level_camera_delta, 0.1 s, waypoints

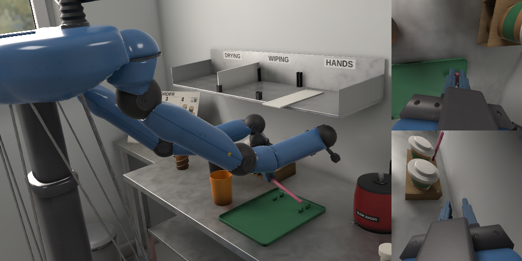R 373 560 1397, 0 45 89, 66 -67 34, 28. L 208 644 1319, 21 97 12, 88 -24 41, 11. Base. Camera 724, -3 31 95, 99 10 0

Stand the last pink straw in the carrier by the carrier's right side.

R500500500 L515468527531517494497 B500500500
